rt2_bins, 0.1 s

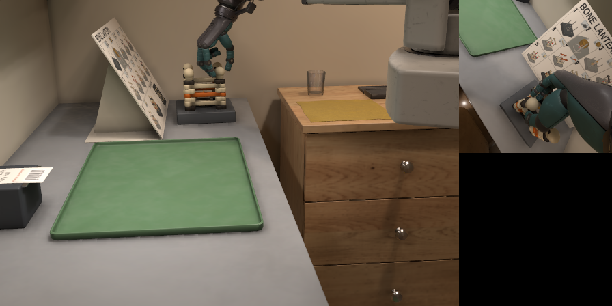R 648 -289 142, -14 -17 -97, 65 72 -22, 33, tips 15 23 122, 23 71 123, 6 72 123, -9 32 79, -18 32 70. Base. Camera -7 1170 431, 38 -87 -31, -92 -39 -2

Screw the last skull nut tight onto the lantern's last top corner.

0 128 128 128 128 128 174 163 128 128 128 128 128 128 128 128 128 128 128 128 128 128 128 128 128 128
